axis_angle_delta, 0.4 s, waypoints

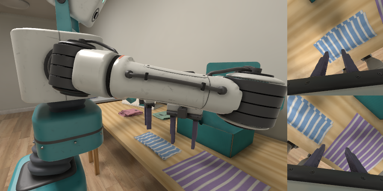R 429 -180 96, 2 2 -100, 50 -87 -1, 70. L 419 61 91, 2 0 -100, -39 -92 -1, 44. Base. Camera 3 -558 405, 52 83 -20, 85 -53 0

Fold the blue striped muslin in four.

right position: 1.7 -1.9 0.0; rotation: 0.17 0.03 -0.99 13.8; gripper: 7.6
left position: 1.3 -3.1 -0.4; rotation: -0.01 0.05 1.00 18.6
base: 0.0 0.0 0.0
